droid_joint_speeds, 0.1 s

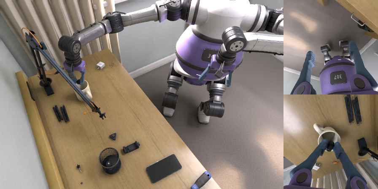R joints 65 67 -47 61 68 -98 -18, 502 -658 136, 7 -7 -99, 9 -99 8, 17. L joints 106 8 -89 87 -74 94 -101, 444 -21 237, 0 0 -100, 0 -100 0, 100. Torso joints 107. Camera 1041 -210 838, -59 -13 -79, -22 97 0

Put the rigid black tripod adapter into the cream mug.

[-0.02, 0.02, 0.01, 0.03, 0.02, 0.00, 0.01, 0.99, 0.00, 0.00, 0.00, 0.00, 0.00, 0.00, 0.00, 0.00, 0.000]
